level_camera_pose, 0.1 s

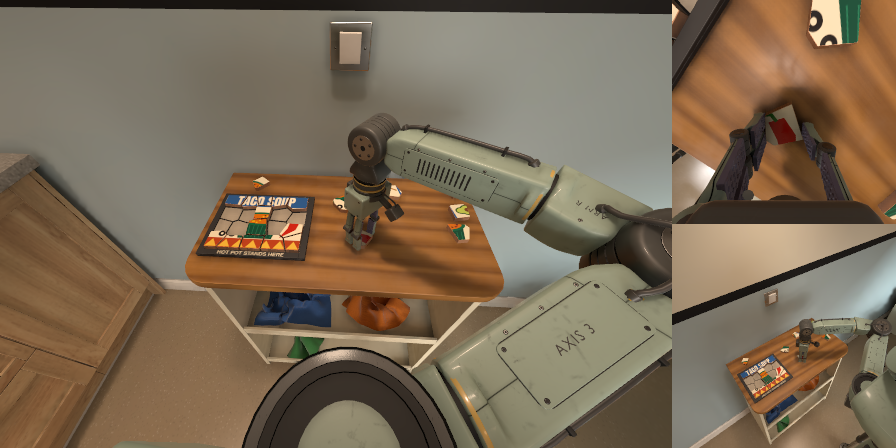R 64 466 383, 0 100 -1, 76 1 65, 46. Base. Camera 1341, 0 75 66, 100 0 0
R516616346500600499576501565046 B500500500

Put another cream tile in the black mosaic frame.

R516614346500600499576501565042
